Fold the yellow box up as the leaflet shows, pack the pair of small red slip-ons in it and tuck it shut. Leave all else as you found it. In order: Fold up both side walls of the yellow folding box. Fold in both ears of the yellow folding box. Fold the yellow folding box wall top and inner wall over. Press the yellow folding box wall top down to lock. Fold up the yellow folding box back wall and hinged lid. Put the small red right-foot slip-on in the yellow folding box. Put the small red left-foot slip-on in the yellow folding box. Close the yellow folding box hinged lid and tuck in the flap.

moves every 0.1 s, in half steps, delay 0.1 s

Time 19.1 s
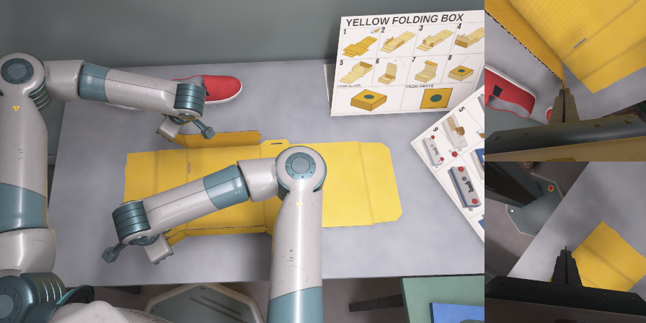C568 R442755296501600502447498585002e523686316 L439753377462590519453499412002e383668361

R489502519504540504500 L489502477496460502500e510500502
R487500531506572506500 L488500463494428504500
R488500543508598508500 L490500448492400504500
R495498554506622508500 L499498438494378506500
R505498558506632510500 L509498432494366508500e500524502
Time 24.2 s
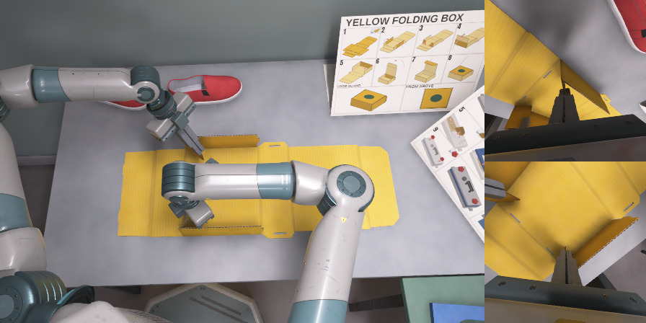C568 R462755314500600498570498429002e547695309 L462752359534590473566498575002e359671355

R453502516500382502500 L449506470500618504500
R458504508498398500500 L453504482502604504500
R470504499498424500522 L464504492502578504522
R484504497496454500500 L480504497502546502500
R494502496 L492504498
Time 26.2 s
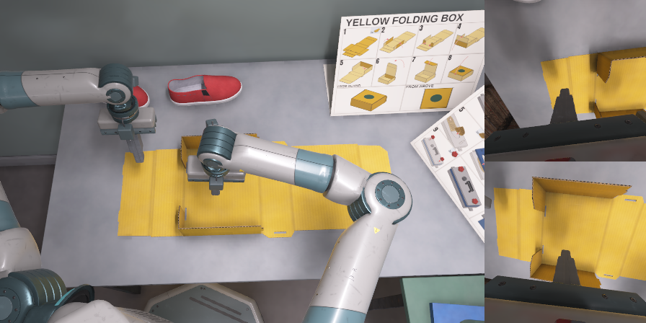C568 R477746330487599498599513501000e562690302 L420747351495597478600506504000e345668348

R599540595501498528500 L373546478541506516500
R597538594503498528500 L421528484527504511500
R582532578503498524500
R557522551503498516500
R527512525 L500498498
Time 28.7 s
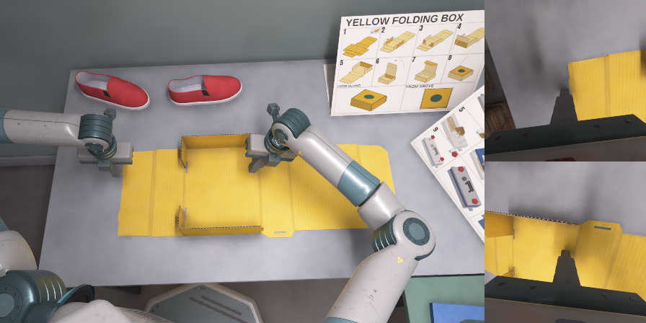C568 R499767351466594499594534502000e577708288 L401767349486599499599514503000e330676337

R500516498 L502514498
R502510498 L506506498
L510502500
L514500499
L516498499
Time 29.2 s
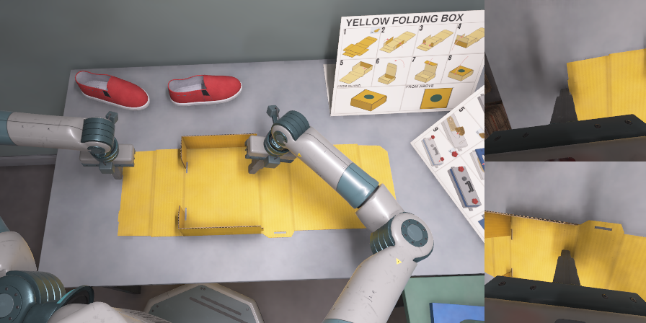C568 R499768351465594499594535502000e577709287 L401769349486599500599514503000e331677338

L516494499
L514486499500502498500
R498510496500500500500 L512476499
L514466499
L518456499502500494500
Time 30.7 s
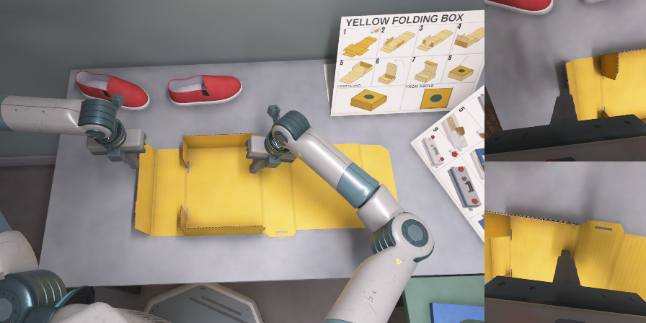C568 R500768352466594500594534502000e577709287 L422750349504600500600496503000e335670341

L590524500501502474500
L580536500501500478500
L570544501501500482500
L556548499e535526524
L542548500e533522522
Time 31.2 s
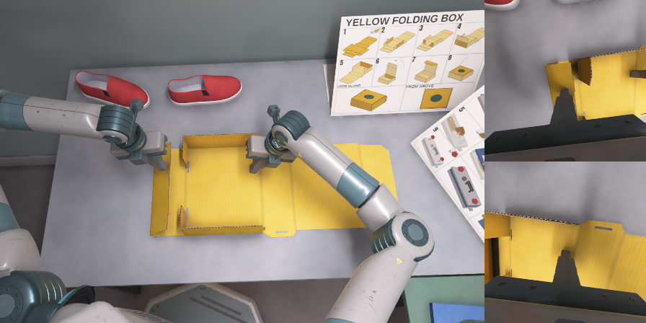C568 R500768352466594500594534502000e577709287 L438757350519598501598481503000e342674346

L528542499e529518519
L516534497e517518511
L510520498e512510507
hold
hold
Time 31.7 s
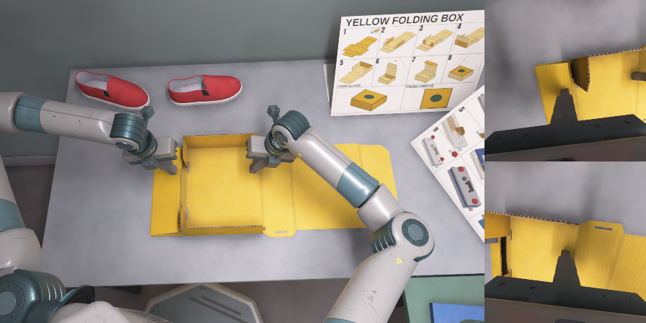C568 R500768352466594500594534502000e577709287 L443764350520598501598480502000e347678349

L498494498
L486470499500500502500
L470440497498500508500
L448418496499500512500
L432412495499500516500
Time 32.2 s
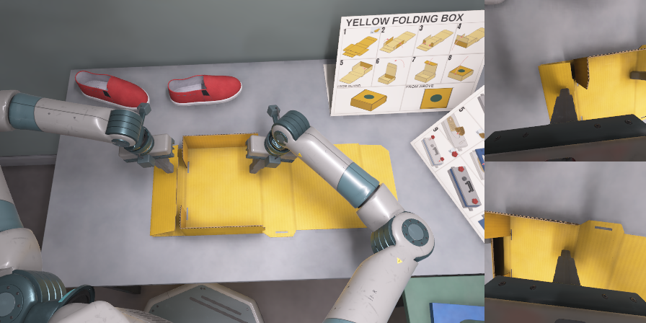C568 R500768352466594500594534502000e577709287 L440759350518598500598482503000e345676349

L422416496501500518500
L428424495501500518540
L484438497499500516540e522458509
L540454498499500516540e576456542
L554474499499502514540
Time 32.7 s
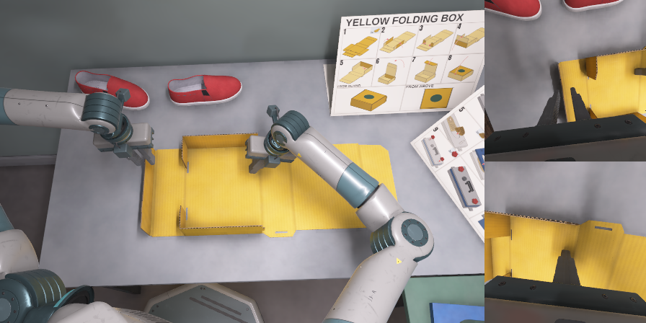C568 R499768352466594500594534502000e577709287 L429743349508600500600492503040e338668343

L532488500500500510540
L504498498500500506540
L494498498500500502540
L498500498500500500521
L502498500
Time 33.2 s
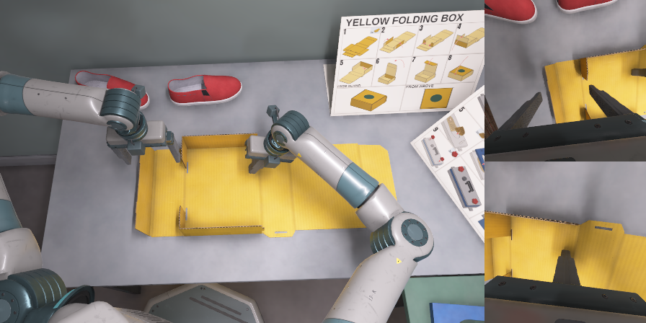C568 R499768352466594500594534502000e577709287 L434741349501600500600499502128e349663349

hold
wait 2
L500526500
L502554502
L504588502
L510602502e521550517
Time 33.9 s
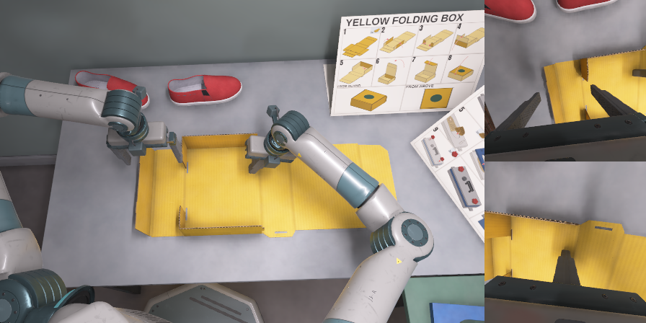C568 R499768352466594500594534502000e577709287 L434745350502600500600498503128e349665350

L516604499e533548520
R502498498500500500500 L502500500
R500498498
hold
hold
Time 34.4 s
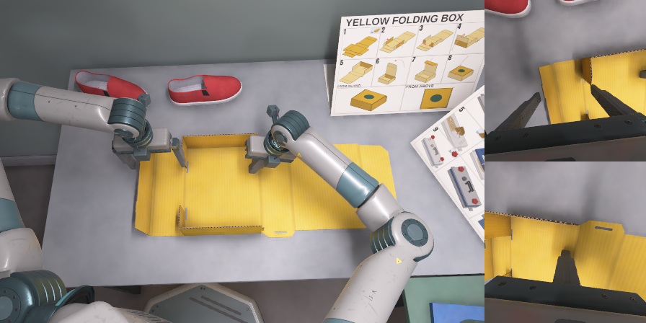C568 R499768352466594500594534502000e577709287 L435751350502600500600498502128e350669351

hold
R500506498 L499498488
R500512498 L499502482
R500514498 L501522480
L503542488
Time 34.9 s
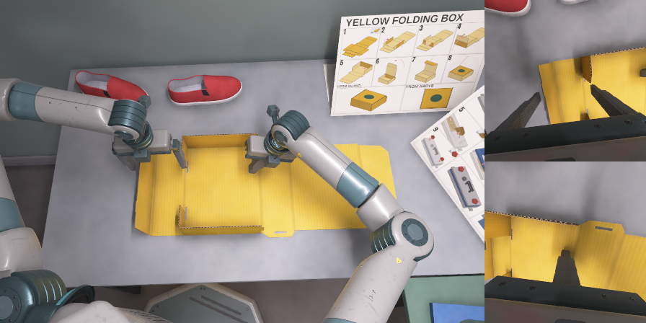C568 R499768352466594500594534502000e577709287 L435752349502600500600498503128e350669351

L504542494
L502528500
L502510500500502500500
hold
L500498498
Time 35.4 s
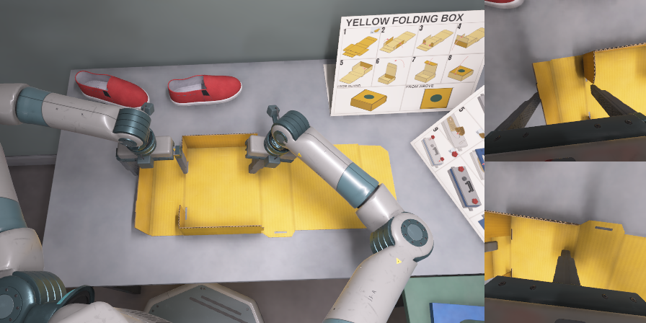C568 R499768352466594500594534502000e577709287 L435758348502600500600498502128e351672352

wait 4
L500500500
hold
hold
L512528501500498500500
L524554501
L532564500
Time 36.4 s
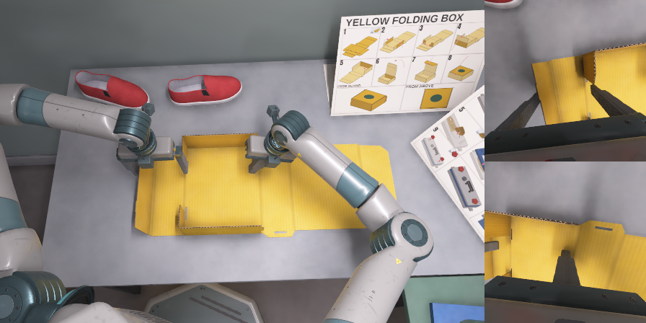C568 R499768352466594500594534502000e577709287 L435759348502600500600498502128e352673352

L532552500
L528530499
L524516499e533502512
L522504499e529498511
L520498501
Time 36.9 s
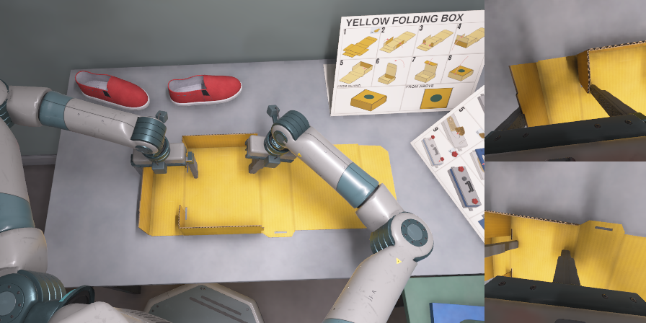C568 R499768352466594499594534502000e577709287 L441769348501600500600499503128e359678355

L516492499
L514486499
L514476499
L516466501
L520456501500500494500
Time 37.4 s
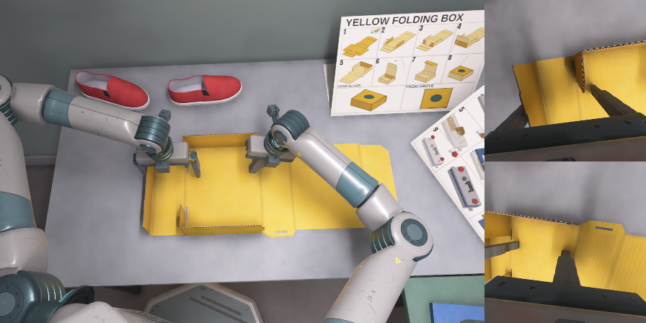C568 R499768352466594500594534502000e577709288 L443767348500600500600500503128e362677356

L524448501499500488500
L530436501501500474500
L534426500502500460500
L542420500504500450500
L552422500503500444500e414500456
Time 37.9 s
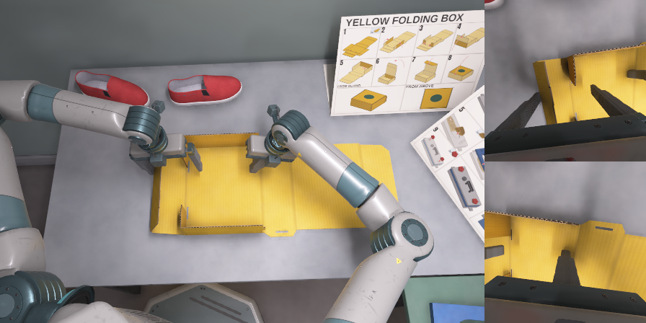C568 R500768352467594500594533502000e577709287 L447755348513599500599487503128e357673354

L562430501503500442500
L572440501501500442500
L572460501501500444500
L564482501502500450500
L542506500500500460500
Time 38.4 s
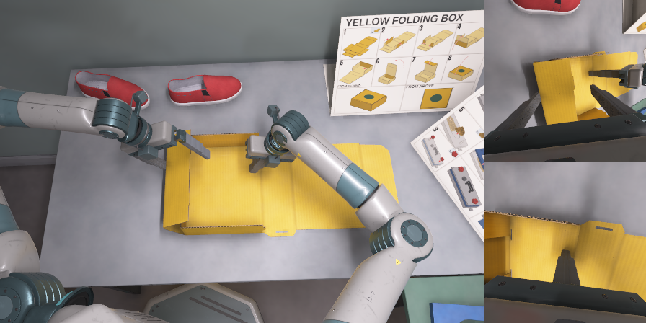C568 R500768352467594500594533502000e577709287 L457740349545589501589455503128e343673347

L520526499501500470486
L502540500501500480500
L494546498499500488478
L488554499500500502500
L486554499499500516461
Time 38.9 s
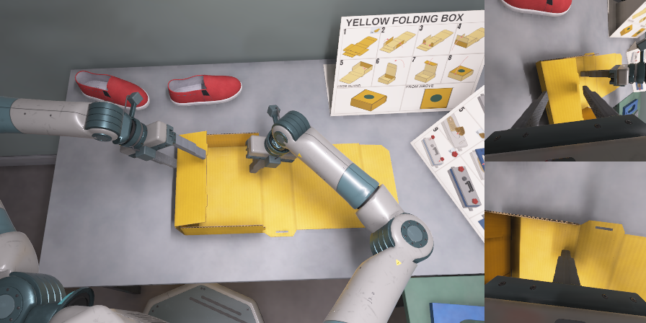C568 R500768352466594501594534502000e577709287 L458740349554584501584446502089e338676344

L490560498499500530500
L494548500498500538500
L492544498498500534500
L494542500499500522500
hold
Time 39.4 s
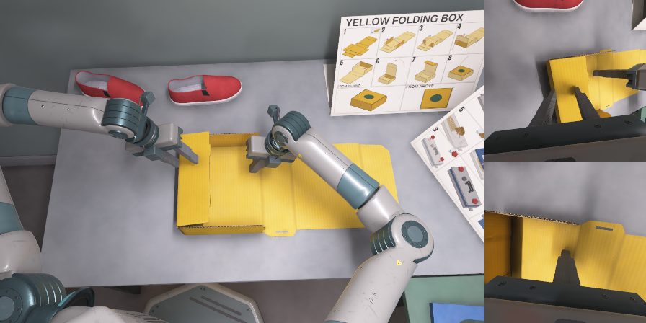C568 R500768352466594501594534502000e577709288 L456743349536593501593464502048e347673349

hold
hold
hold
L504544500499500516500e543498522
L506552502498498532500e588488540
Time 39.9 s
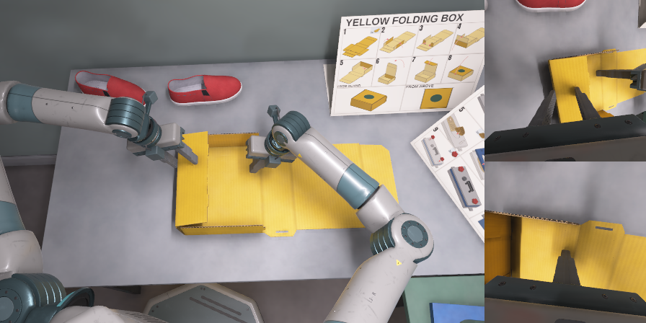C568 R500768352466594501594534502000e577709288 L455744348531595501595469502049e350672351

L510562502498498546500
L512574501498500548500
L510586502498500536500
L504598502499500520500
R498502504500500500500 L496502504500500498500
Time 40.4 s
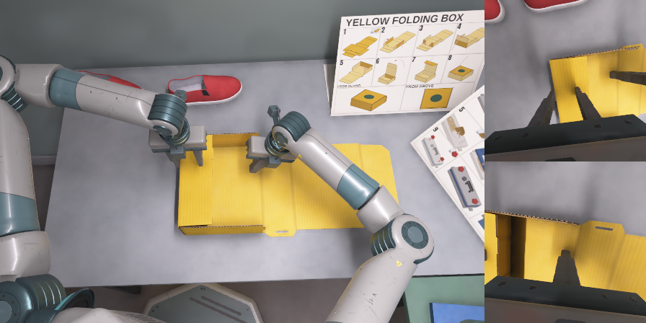C568 R500768352466594501594534502000e577709288 L457746349502600500600498503050e373664359

hold
hold
R498502498
R498502496500500500500 L502502496
hold
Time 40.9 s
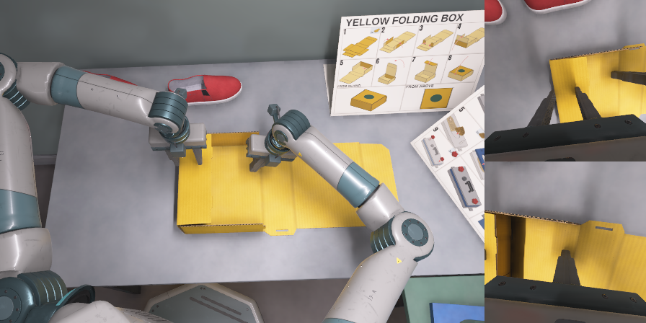C568 R500768353466594501594534502000e577709287 L457745350501600500600499503050e373665359

L502502496500500496500
hold
R498504496
R498510496 L498502494500502496500
R498514496 L494498492500502496512
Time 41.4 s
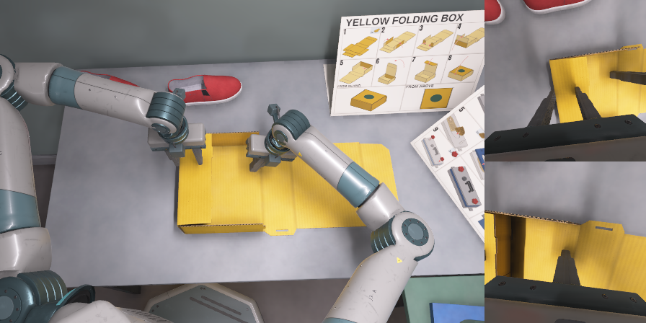C568 R500768353467594501594533502000e577709288 L457745350503600500600497503050e372665359

L484496493500502494500
R498514496 L472490495500500494533
L452476496e439492479
L432464497500500498536e424484470
L418456496e418480462
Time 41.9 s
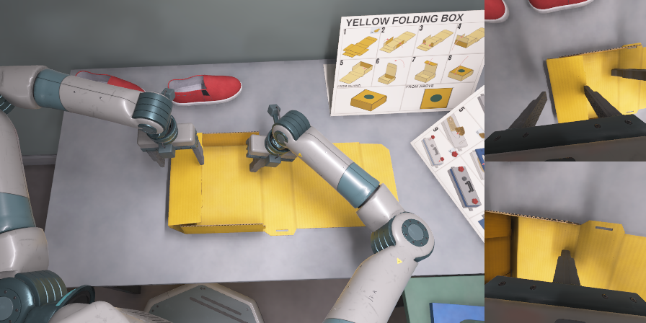C568 R500768353466594501594534502000e577709287 L453744349506600500600494502095e365665357

L416458496500500504500
L438468497
L464482498
L486492499
hold
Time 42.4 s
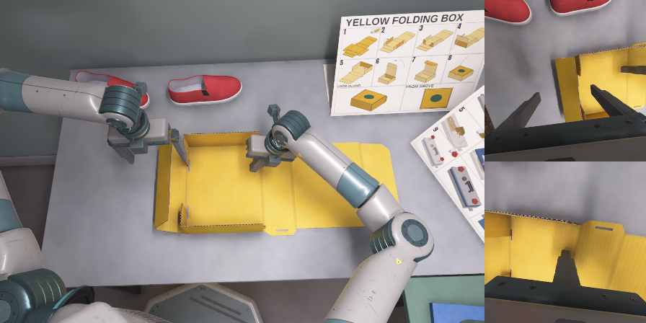C568 R500768353466594501594533502000e577709287 L438736348505600500600495502128e350662350

hold
hold
L516532501500500494500
L530562505501500486500
L542590506501502478500
L546592504501500472500
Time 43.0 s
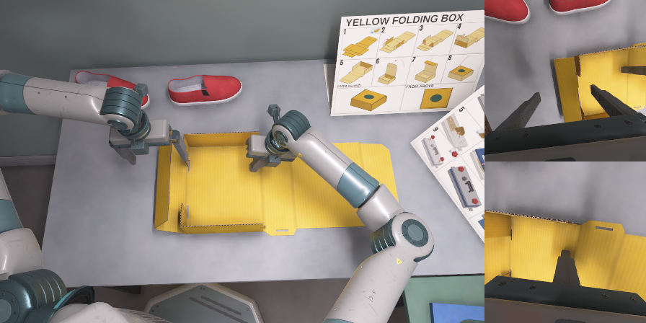C568 R500768353466594501594534502000e577709287 L439738348506600500600494502128e350664350

L548574502501500470500
L548544500501500470500
L550500500502500468500
L550466500502500466500e475504485
L552446500502500462500e465500480
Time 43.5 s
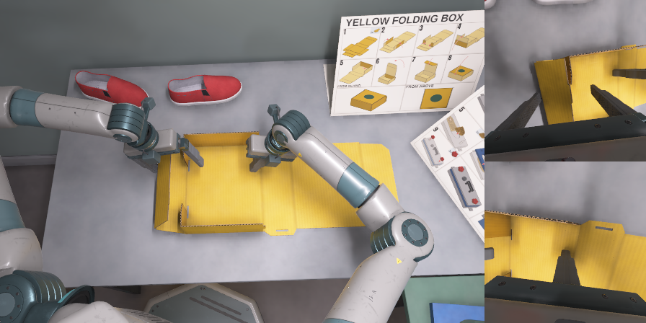C568 R500768353466594501594534502000e577709287 L448753349525597500597475502128e347676350

L552442502502500460500
L548450500502500460500
L540460502500500462500
L522478499501500472500
L502496498501500482486
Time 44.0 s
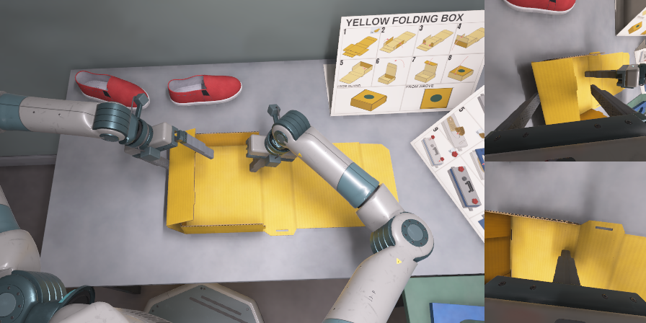C568 R500768353466594501594534502000e577709287 L459743350552585501585448502128e340677345

L486510497502500494500
L480518497500500502465
L480522499499500514500
L482522499499500526460
L484522499498500538460
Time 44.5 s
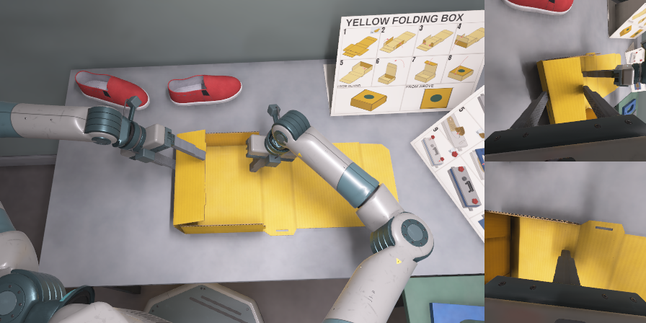C568 R500768353467594501594533502000e577709287 L458744349557582502582443501092e335679342

L488520499498500546488
L492514498500500538500
L496508498499500524500
hold
L498500498500500504500
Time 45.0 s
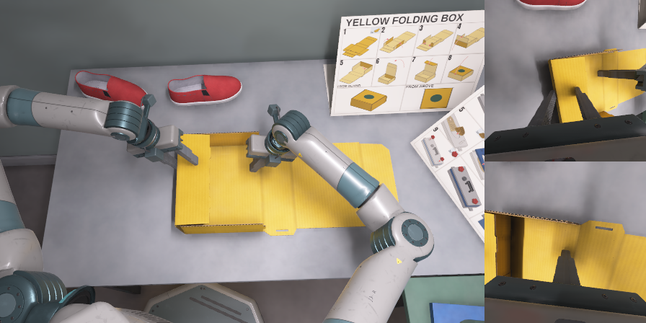C568 R500768353466594501594534502000e577709287 L455748349534594501594466502050e347675350

hold
hold
hold
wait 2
L508508500499500518500e549484526
L514516499500500534500e598470545
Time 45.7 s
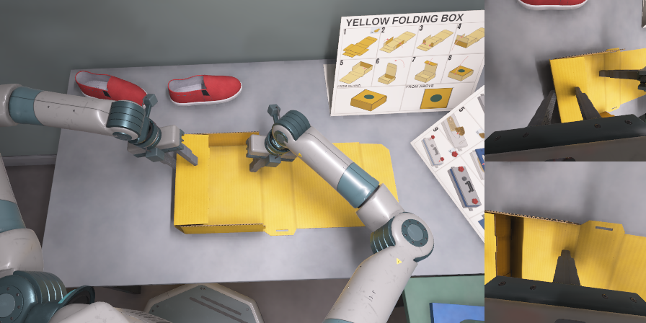C568 R500768353466594501594534502000e577709287 L455748349533595501595467502050e348674350

L518526499498500548500
L516534499498500550500
L510540498500500540500
L506544498501500524500
L500544498501500512500
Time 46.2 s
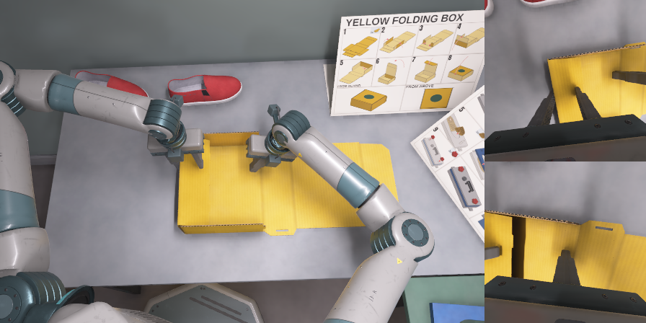C568 R500768353466594501594534502000e577708287 L457753350505600500600495502050e371669359

L498542498
L492532500
L488524499500500500484
L480514499
L478510499500500500469
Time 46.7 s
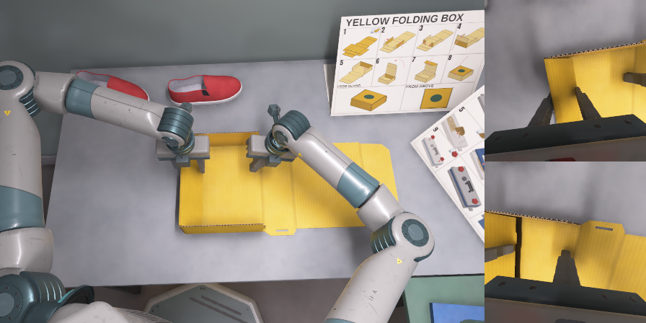C568 R500768353466594501594534502000e577708287 L457761349500600500600500502050e375673360

L478506499
R496508490 L486506499500500500490
R484480461 L488504499500500500490
R468446425 L492502498500500500490
R453416398502500498500
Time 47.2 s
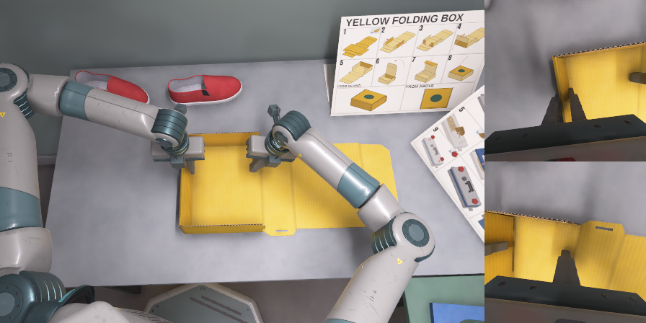C568 R499768352466594501594534502000e578708287 L453762349500600500600500502018e371674359

R449402394506500496500 L498500498
R443412403515502487500
R440430417525504481500 L498500498500500500494
R437446431533506474500
R437454441537506474500
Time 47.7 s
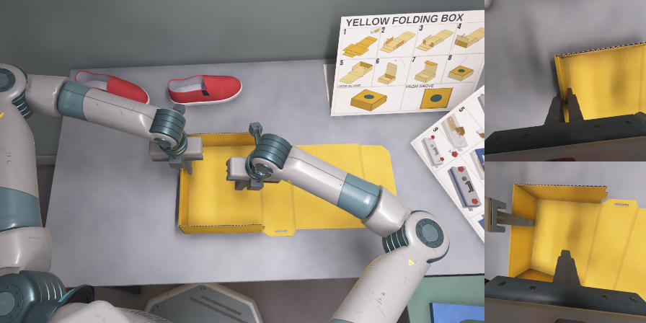C568 R489751332472596509596527504000e581700287 L453762349500600500600500502011e371674359

R439458445537506472500
R437460447537506472500
R423464444535506474500e368432588
R403472443531506479500e334396592
R381486444521504485500e314396585 Le504496500
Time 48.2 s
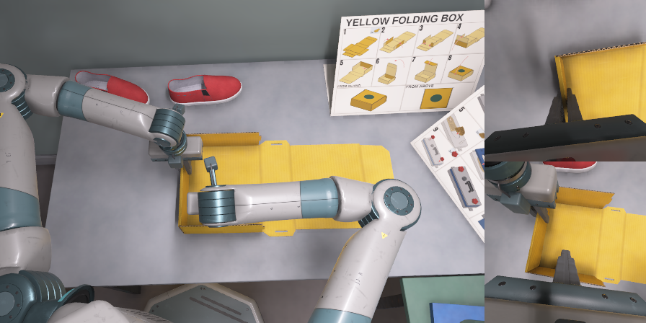C568 R477744322491594533600509504000e563690302 L452763349500600500600500502010e370674359

R373502450e321416563
R406508464e373456534
hold
R488500493
hold
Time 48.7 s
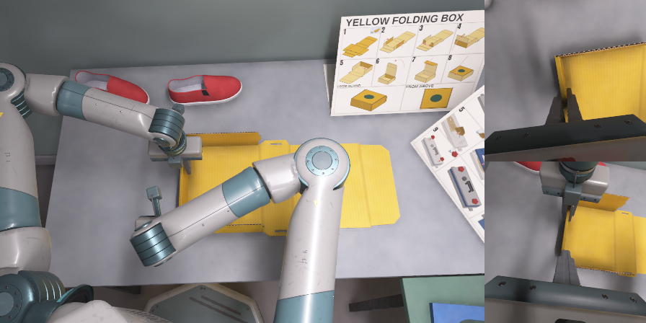C568 R453742312500590544600499502000e531674314 L452763349500600500600500502009e371673359

hold
hold
hold
hold
R498500498
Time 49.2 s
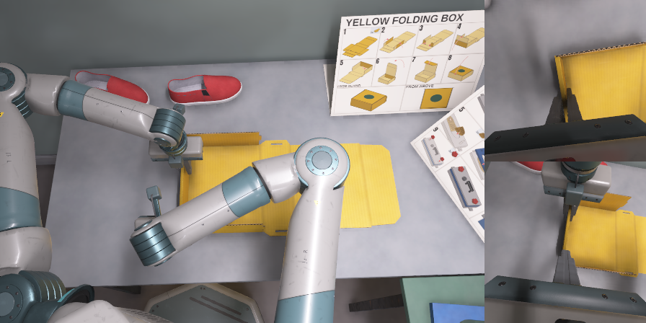C568 R453742312499590544600500502000e531674314 L452763349500600500600500502009e371673359

hold
hold
hold
hold
R502510496
R502522494
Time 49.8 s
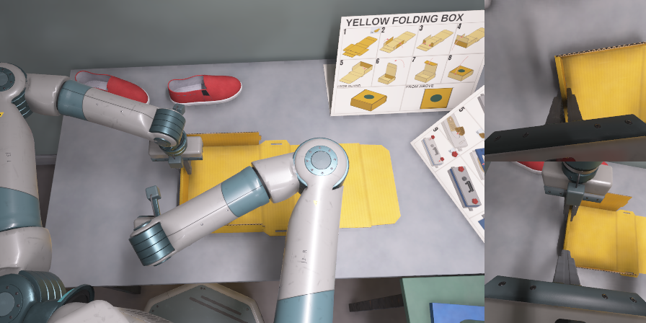C568 R453742312499590543600500502000e531674314 L452763349500600500600500502009e371673359

R502530494 L500500496
R502530496 L500502496
R502530498 L500504496
R502536498 L500506498
R502538498 L500508498
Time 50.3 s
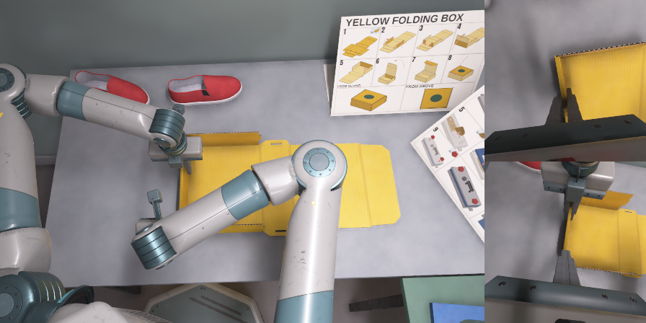C568 R453745312499589545600500502000e531677314 L452763349500600500600500502009e371673359

R502538498
L502506498
hold
hold
hold
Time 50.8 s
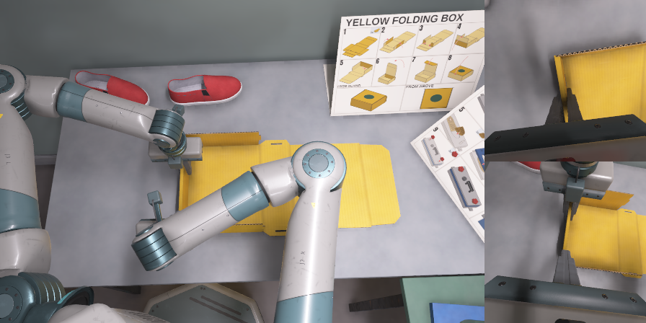C568 R453745312499589546600500502000e531678315 L452763349501600500600499502010e371674359

hold
L502502498500500502521
hold
hold
hold
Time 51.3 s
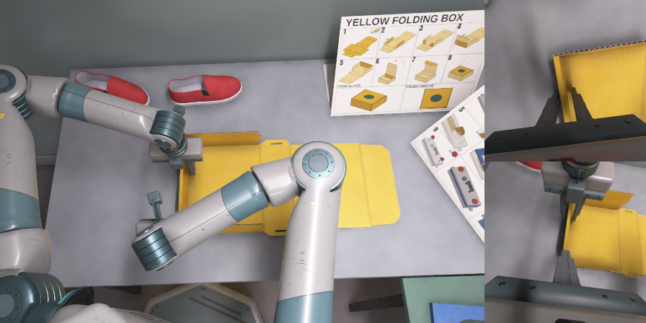C568 R453746312499589545600500502000e531678315 L452764349500600500600500502031e371674359

hold
L500498498
L500494498
L500466498
L500430500
L500390500
